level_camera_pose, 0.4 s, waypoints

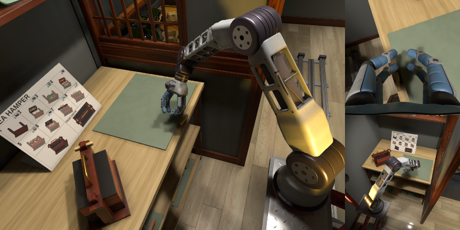R -83 752 735, -38 80 -46, -77 1 64, 21, tips 19 -18 146, 18 18 146, -18 18 147, -18 -18 147. Base. Camera 856, -7 72 69, 100 10 0
R479688434462580454423501564021t500500500i500500500m500500500r500500500 B500500500

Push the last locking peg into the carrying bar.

R494698444468582452417501556021m500501500
